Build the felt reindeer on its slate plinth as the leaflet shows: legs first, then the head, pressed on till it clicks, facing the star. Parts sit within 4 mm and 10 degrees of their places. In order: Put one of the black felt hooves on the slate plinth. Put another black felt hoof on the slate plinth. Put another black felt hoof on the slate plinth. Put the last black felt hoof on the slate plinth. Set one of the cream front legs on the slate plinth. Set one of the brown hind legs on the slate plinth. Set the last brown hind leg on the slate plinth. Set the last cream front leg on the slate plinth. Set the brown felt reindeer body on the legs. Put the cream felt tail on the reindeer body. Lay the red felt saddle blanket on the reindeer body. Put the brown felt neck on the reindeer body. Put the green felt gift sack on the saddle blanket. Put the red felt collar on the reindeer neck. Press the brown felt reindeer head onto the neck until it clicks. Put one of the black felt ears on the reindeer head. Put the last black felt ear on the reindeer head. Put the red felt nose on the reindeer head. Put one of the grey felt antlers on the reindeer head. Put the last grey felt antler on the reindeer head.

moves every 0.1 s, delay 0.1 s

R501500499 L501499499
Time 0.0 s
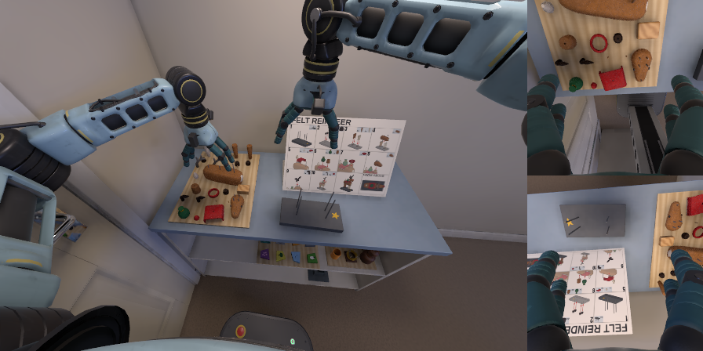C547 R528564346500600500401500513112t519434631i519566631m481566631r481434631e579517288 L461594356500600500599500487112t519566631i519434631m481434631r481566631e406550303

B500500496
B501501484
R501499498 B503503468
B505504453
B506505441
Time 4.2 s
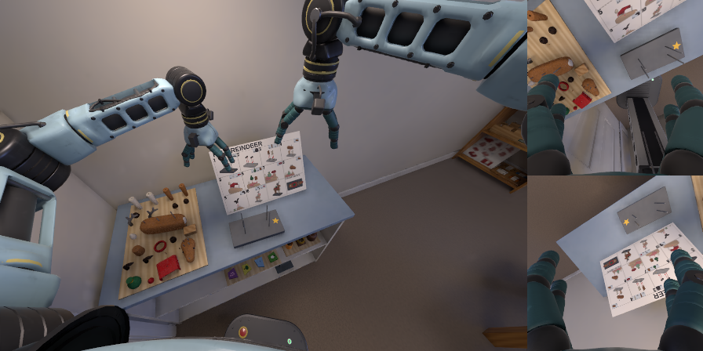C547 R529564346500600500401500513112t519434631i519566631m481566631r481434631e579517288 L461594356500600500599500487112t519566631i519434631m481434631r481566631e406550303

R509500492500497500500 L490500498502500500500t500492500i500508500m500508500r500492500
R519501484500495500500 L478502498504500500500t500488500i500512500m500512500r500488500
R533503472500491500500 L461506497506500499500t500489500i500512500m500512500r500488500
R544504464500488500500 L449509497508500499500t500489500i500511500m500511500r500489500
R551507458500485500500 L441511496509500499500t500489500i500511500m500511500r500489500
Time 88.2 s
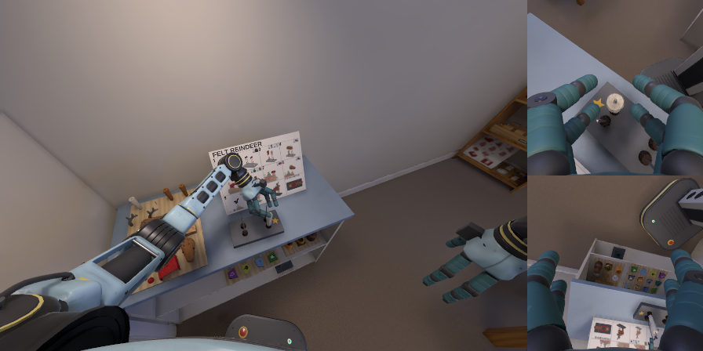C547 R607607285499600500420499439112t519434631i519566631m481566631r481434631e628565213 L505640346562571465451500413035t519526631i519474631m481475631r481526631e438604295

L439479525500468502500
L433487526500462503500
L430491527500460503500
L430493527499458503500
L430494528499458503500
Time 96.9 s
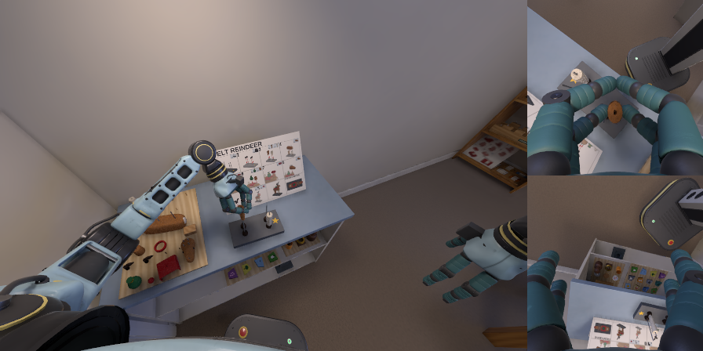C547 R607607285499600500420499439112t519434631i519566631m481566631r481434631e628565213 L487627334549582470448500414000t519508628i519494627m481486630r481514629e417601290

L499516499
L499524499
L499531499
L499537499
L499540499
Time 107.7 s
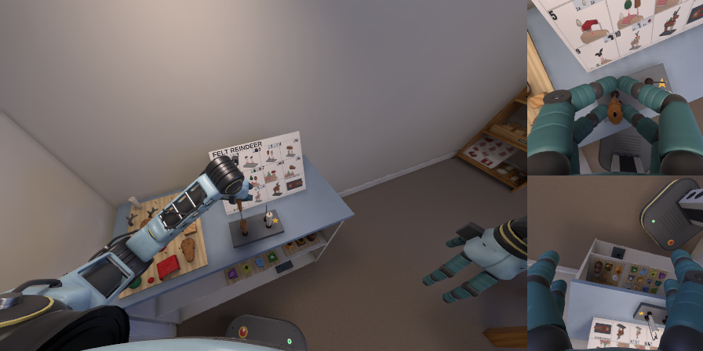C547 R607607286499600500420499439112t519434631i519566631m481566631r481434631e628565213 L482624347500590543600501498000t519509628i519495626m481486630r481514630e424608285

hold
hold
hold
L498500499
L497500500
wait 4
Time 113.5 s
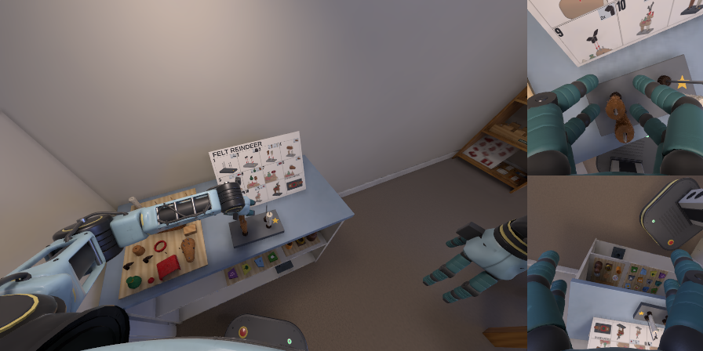C547 R607607286499600500420499439112t519434631i519566631m481566631r481434631e628565213 L479644348500591542600501499035t519526631i519474631m481475631r481525631e410593293

L449486523502491500500e473480492
L440498527503490500500
L437503528503489500500
L434505527503489500500
L434504526503489500500
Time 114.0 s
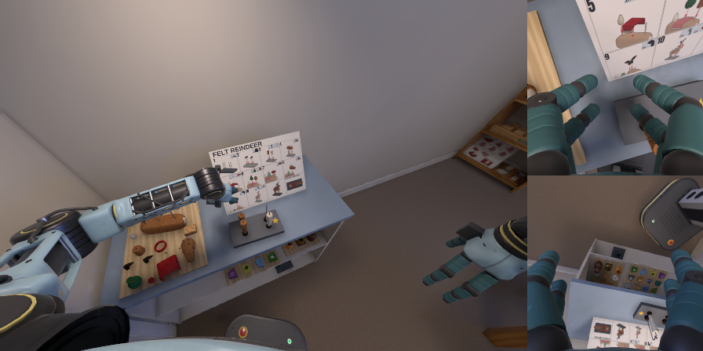C547 R607607286499600500420499439112t519434631i519566631m481566631r481434631e628565213 L460641357495590544599500511036t519526631i519474631m481474631r481526631e399586288

L433505524503489501500
L433504522504489501500e481484486
L432505520504489501500e483484487
L431505518504489501500
L431505515503489501500
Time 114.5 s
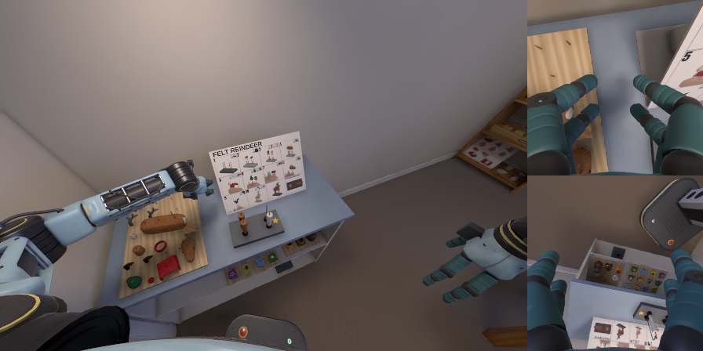C547 R607607286499600500420499439112t519434631i519566631m481566631r481434631e628565213 L433643366488588546597500526036t519526631i519474631m481474631r481526631e392580282

L430505513503489501500
L430504511503489501500
L430504508503489501500
L430504506503489502500
L429504504503489502500
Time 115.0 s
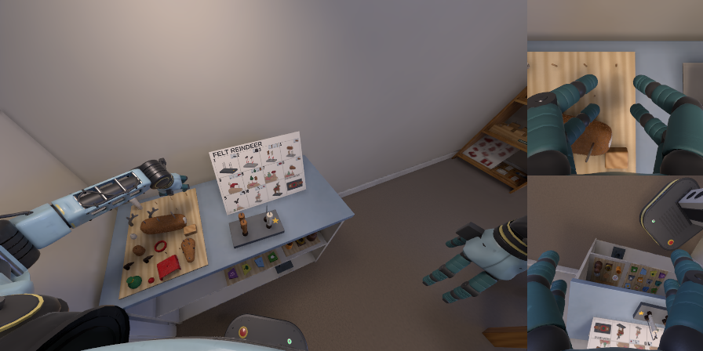C547 R607607286499600500420499439112t519434631i519566631m481566631r481434631e628565213 L406646371480586547592500540036t519526631i519474631m481474631r481526631e388576277

L429505501503489502500
L429505499503489502500
L430505497503489502500e496494495
L430504496503489502500e497494497
L430504495503490502500
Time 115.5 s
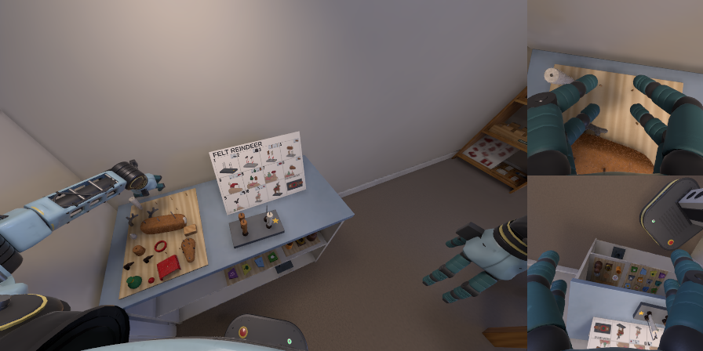C547 R607607286499600500420499439112t519434631i519566631m481566631r481434631e629565213 L378648371471584546585500553036t519526631i519474631m481474631r481526631e386574275

L434505495503490502500
L449511496502492502500
L467517497
L485516498501497501500
hold
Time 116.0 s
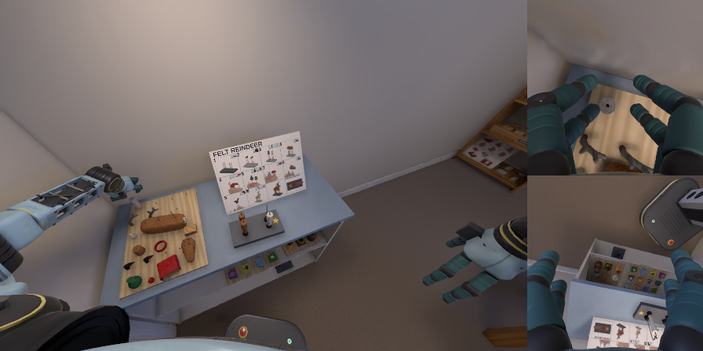C547 R607607286499600500420499439112t519434631i519566631m481566631r481434631e629565213 L356652370465582545579500562036t519526631i519474631m481474631r481526631e388576277

hold
hold
hold
hold
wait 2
L501499499
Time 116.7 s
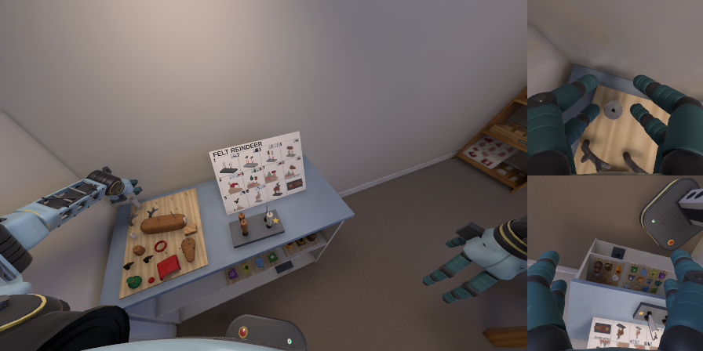C547 R607607286499600500420499439112t519434631i519566631m481566631r481434631e629565213 L356654370464582545578500562036t519526631i519474631m481474631r481526631e388577277

L502499499
hold
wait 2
L499505498
L498511497
L498516497
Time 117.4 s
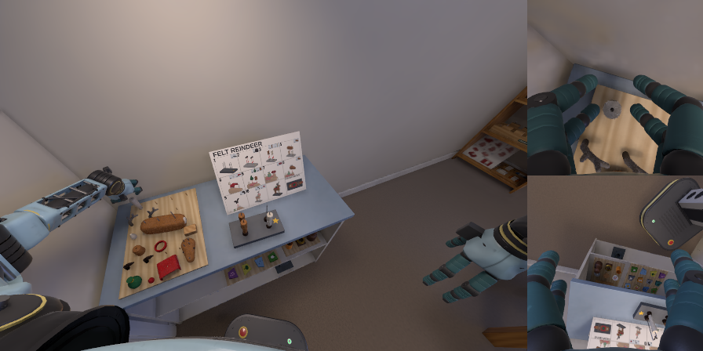C547 R607607286499600500420499439112t519434631i519566631m481566631r481434631e629565213 L356654370464582545578500563036t519526631i519474631m481474631r481526631e388577277

L499517497
L500513498
hold
hold
hold
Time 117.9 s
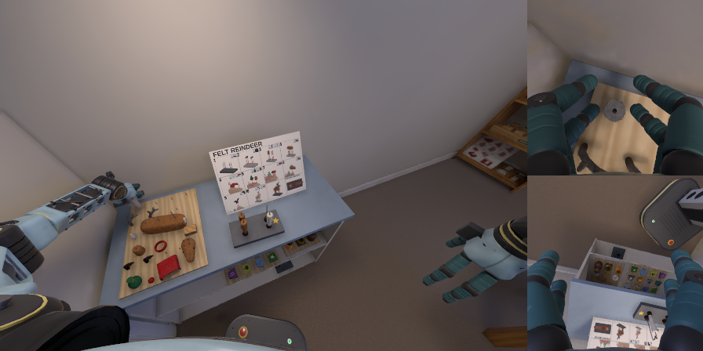C547 R607607286499600500420499439112t519434631i519566631m481566631r481434631e629565213 L356660369464582545578500562036t519526631i519474631m481474631r481526631e390580278

hold
Lt500495500i500506500m500505500r500493500
Lt500489500i500511500m500511500r500489500
Lt500491500i500508500m500508500r500495499
Lt500497499i500506498m500506498r500494498
Lt500496498i500509496m500510496r500489496
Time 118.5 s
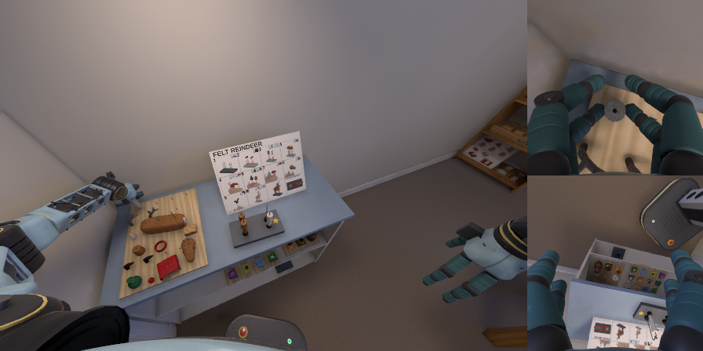C547 R607607286499600500420499439112t519434631i519566631m481566631r481434631e629565213 L356660369464582545578500563018t519517630i519483631m481482631r481519631e390580278

Lt500493497i500513495m500514495r500484494
Lr500485495
Li500506498
Lt500499500
hold
hold
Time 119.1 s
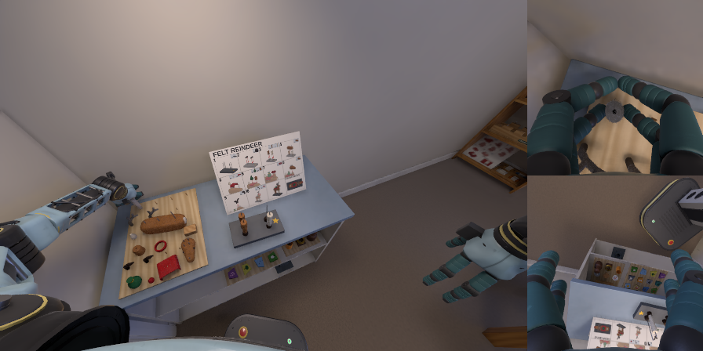C547 R607607286499600500420499439112t519434631i519566631m481566631r481434631e629565213 L356660369464582545578500563000t519511628i519495626m481485630r481514630e390580278

hold
hold
Lm500511496
hold
hold
hold
hold
Lr500490496
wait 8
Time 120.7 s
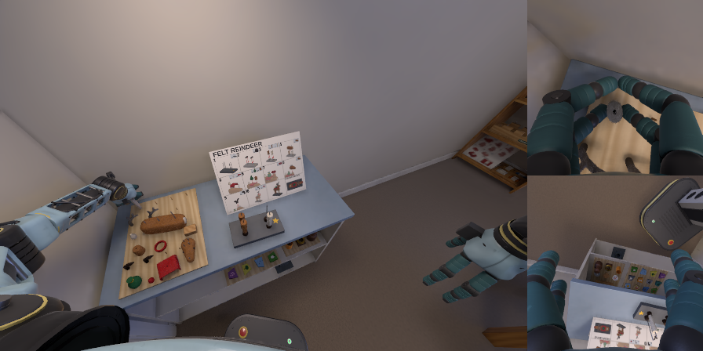C547 R607607286499600500420499439112t519434631i519566631m481566631r481434631e629565213 L356660369464582545578500563000t519511628i519495626m481486630r481514630e390580278

hold
hold
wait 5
Lr500487495
Lm500513495
hold
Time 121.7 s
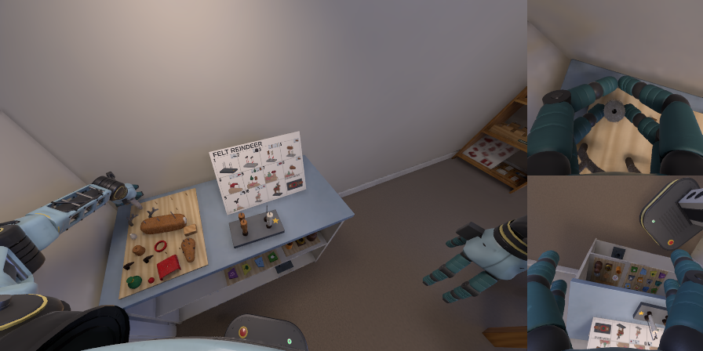C547 R607607286499600500420499439112t519434631i519566631m481566631r481434631e629565213 L356660369464582545578500563000t519511628i519495626m481482631r481516631e390580278

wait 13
L500497499
L500488499
L502476500
L513467501500502500500
L527463502500504500500
L545469503500507500500
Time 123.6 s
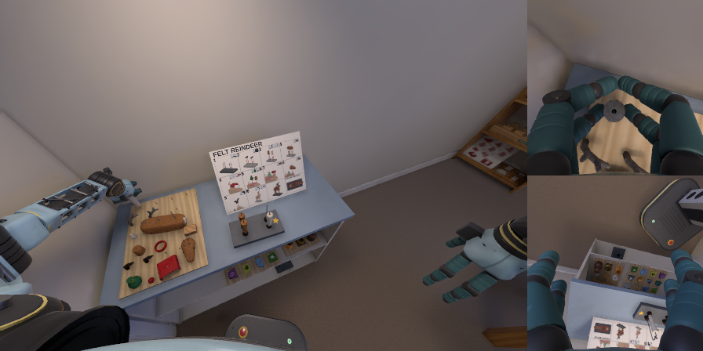C547 R607607286499600500420499439112t519434631i519566631m481566631r481434631e629565213 L359652370465582545579500561000t519511628i519495626m481482631r481516631e387575275

L558476504500510500500
L566483506500511500500
L569486506500512499500
L571487506500512499500e503501506
L571487504500512499500e504502508
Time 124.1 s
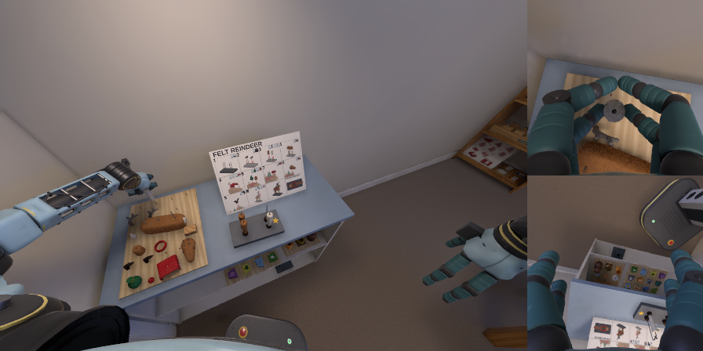C547 R607607286499600500420499439112t519434631i519566631m481566631r481434631e629565213 L383644373471582550587500550000t519511628i519495626m481482631r481516631e386573274

L571487503500511500500
L571488501500511500500
L570487500500512500500
L570487499500512499500
L570487497500512499500
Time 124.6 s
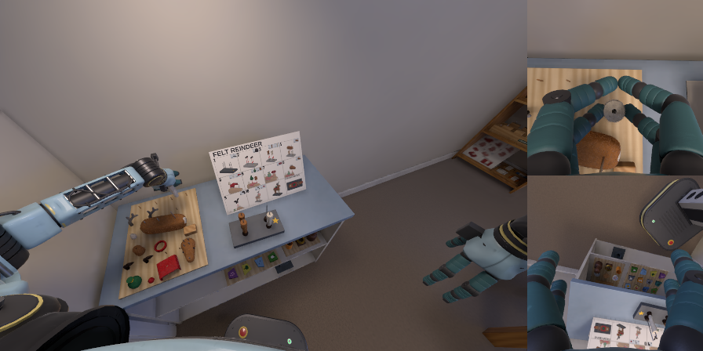C547 R607607286499600500420499439112t519434631i519566631m481566631r481434631e628565213 L411639374479582554593501536000t519511628i519495626m481482631r481516631e388576278

L570487495500512499500
L569487493500512500500e515511517
L569486492500512500500e517510519
L569487491500512500500
L569487489500511500500
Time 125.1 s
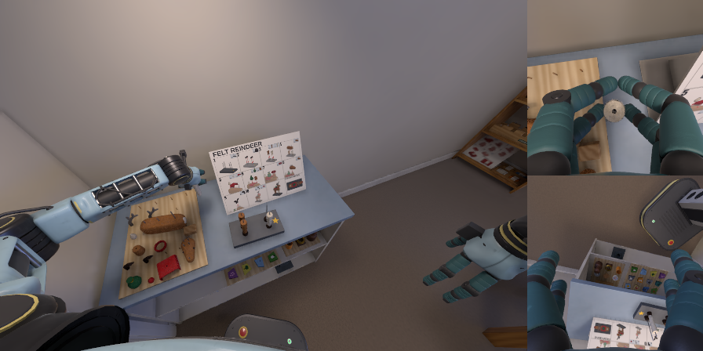C547 R607607286499600500420499439112t519434631i519566631m481566631r481434631e628565213 L438634372488582556598501520000t519511628i519495626m481482631r481516631e394580285

L569487487500511499500
L568487486500512499500
L567487484500512499500e528512521
L567487483500512500500e530511521
L567487481500512500500e532510521
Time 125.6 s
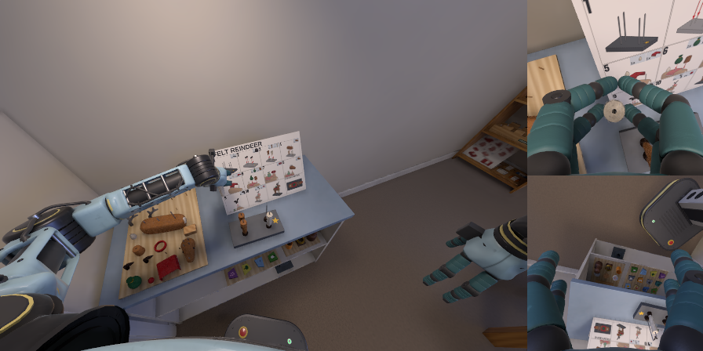C547 R607607285499600500420499439112t519434631i519566631m481566631r481434631e628565213 L465629367497582557600500505000t519511628i519495626m481482631r481516631e404586292

L567487479500511500500e535509521
L566487478500511500500
L566487477500511499500
L565487477500512499500
L562488478500511499500e541505517
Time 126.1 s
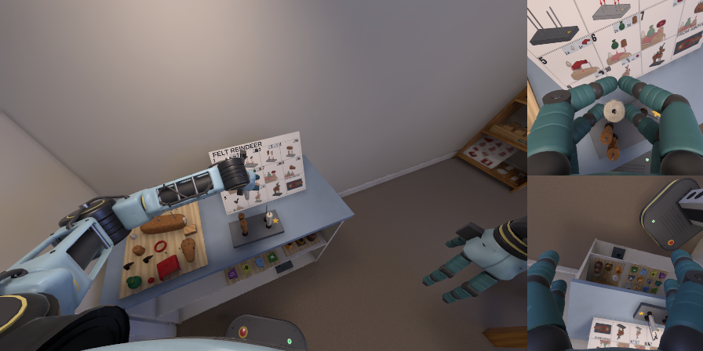C547 R607607285499600500420499439112t519434631i519566631m481566631r481434631e628565213 L492625359506582557599500490000t519511628i519495626m481482631r481516631e418590300

L550495482500509500500
L536502487500507500500
L520504492
hold
hold
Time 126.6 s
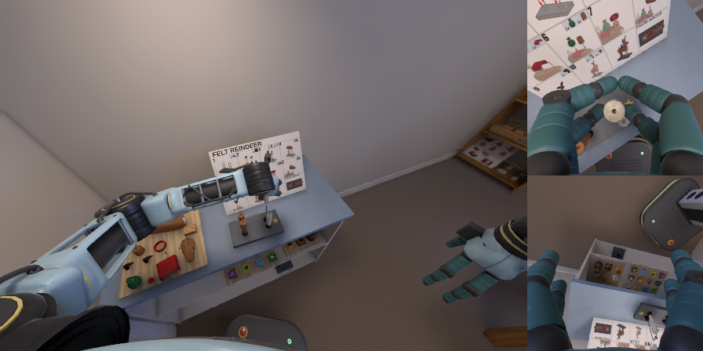C547 R607607285499600500420499439112t519434631i519566631m481566631r481434631e628565213 L506624355510582556598501481000t519511628i519495626m481482631r481516631e427591304

L500500498
hold
hold
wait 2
L497500499
hold
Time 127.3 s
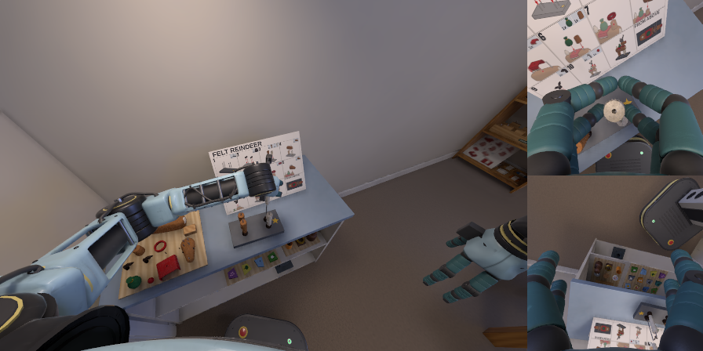C547 R607607285499600500420499439112t519434631i519566631m481566631r481434631e628565213 L507624355511582556598500480000t519511628i519495626m481482631r481516631e428591304

L497500499
hold
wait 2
L499503499
L499507499499500500500
L499510499
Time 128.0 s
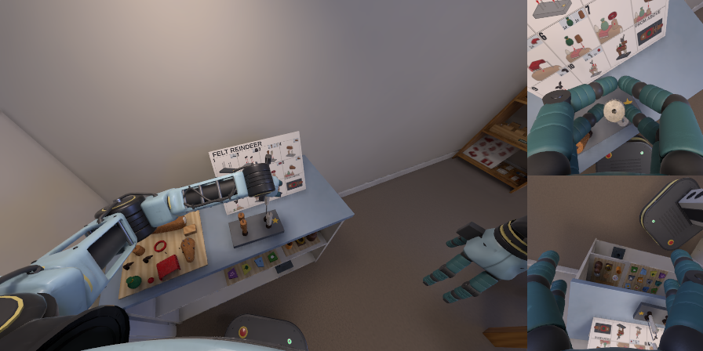C547 R607607285499600500420499439112t519434631i519566631m481566631r481434631e628565213 L506625355511582556598500480000t519511628i519495626m481482631r481516631e427591303

L499511499
L499513499
L499517499
L499524499
L499532498e500508494
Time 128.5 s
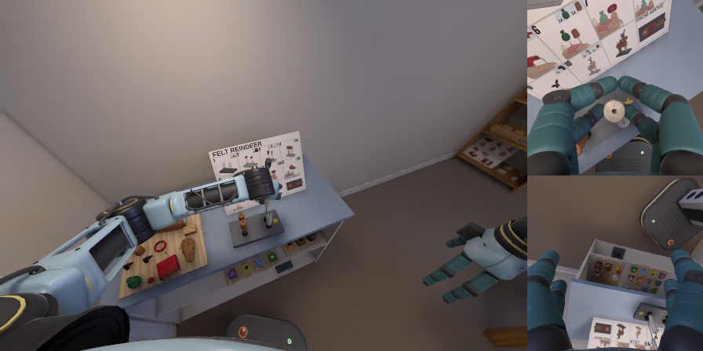C547 R607607285499600500420499439112t519434631i519566631m481566631r481434631e628565213 L506630355511582556598500480000t519511628i519495626m481482631r481516631e428594302

L499536498e501508493
L498539498
L498538499e503515489
L499536499e505519486
L499530499
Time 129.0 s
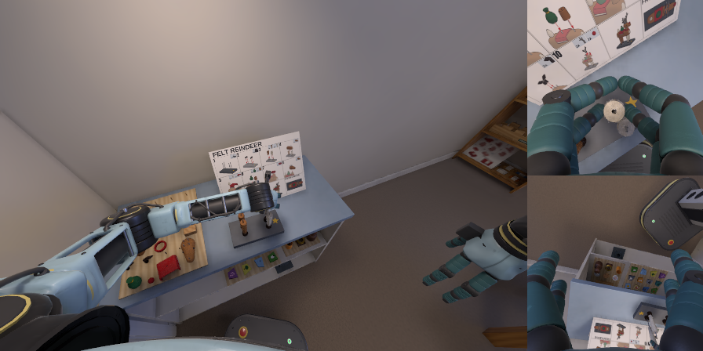C547 R607607285499600500420499439112t519434631i519566631m481566631r481434631e628566213 L506645355511583555598500481000t519511628i519495626m481482631r481516631e428599298

L499522499
hold
L499505499
hold
hold
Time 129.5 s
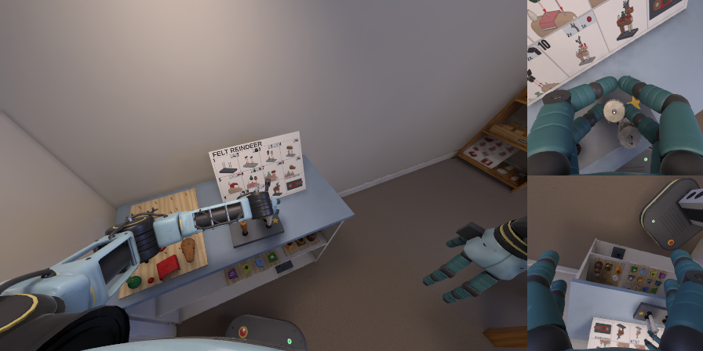C547 R607607286499600500420499439112t519434631i519566631m481566631r481434631e628565213 L507652355511582556598500480000t519511628i519495626m481482631r481516631e429601296

hold
Lt500503501i500496502m500509497r500492497
Lt500509502i500488504m500501499r500501499
Lt500512503i500483505m500495501r500507501
Lt500510502i500485503m500494500r500507500
L499500499m500494500r500506500
Lm500497500r500503500
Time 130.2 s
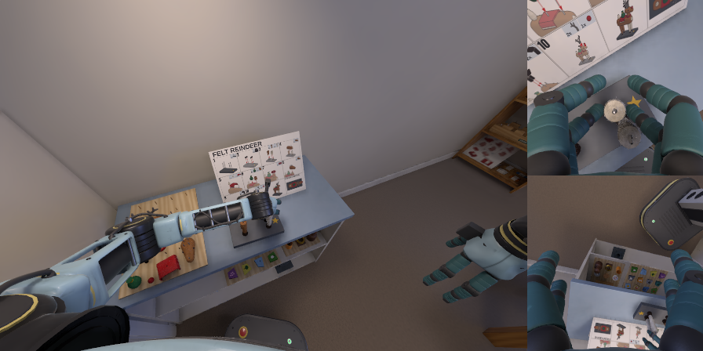C547 R607607285499600500420499439112t519434631i519566631m481566631r481434631e628565213 L506652354511582555598500480027t519522631i519479631m481478631r481522631e429601296

hold
L499498499
L499490499
L499481499
L499473499
